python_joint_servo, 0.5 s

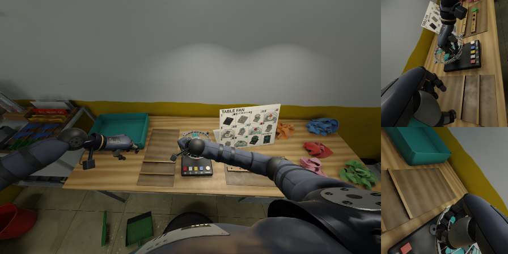R joints 31 29 -64 105 13 -67 49, 478 -51 169, 0 1 -100, 95 32 0, 4, tips 15 33 124, 16 59 126, 7 45 63, -10 43 56, -22 42 51. L joints 62 65 -81 113 90 -46 -29, 450 199 290, 0 0 -100, -36 93 0, 26, tips 15 -19 125, 15 -75 125, 6 -43 74, -10 -40 66, -22 -39 59. Torso joints 916. Camera 125 -16 823, 62 -13 -77, -21 -98 0
right.servo_j([0.536, 0.503, -1.120, 1.830, 0.225, -1.162, 0.859])
right.gripper.move(0.004)
right.move_thumb(0.015, 0.033, 0.124)
right.move_index(0.016, 0.059, 0.126)
right.move_middle(0.007, 0.045, 0.063)
right.move_ring(-0.010, 0.043, 0.056)
right.move_little(-0.022, 0.042, 0.051)
left.servo_j([1.082, 1.140, -1.407, 1.972, 1.570, -0.798, -0.501])
left.gripper.move(0.026)
left.move_thumb(0.015, -0.019, 0.125)
left.move_index(0.015, -0.075, 0.125)
left.move_middle(0.006, -0.043, 0.074)
left.move_ring(-0.010, -0.040, 0.066)
left.move_little(-0.022, -0.039, 0.059)
torso.move(0.916)

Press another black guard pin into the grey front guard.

right.servo_j([0.516, 0.496, -1.123, 1.786, 0.208, -1.101, 0.858])
right.gripper.move(0.000)
right.move_thumb(0.015, 0.037, 0.124)
right.move_index(0.017, 0.056, 0.125)
right.move_middle(0.007, 0.043, 0.070)
right.move_ring(-0.010, 0.041, 0.061)
right.move_little(-0.021, 0.040, 0.056)
left.servo_j([1.082, 1.141, -1.407, 1.972, 1.572, -0.798, -0.503])
left.move_index(0.016, -0.076, 0.125)
left.move_little(-0.021, -0.039, 0.059)
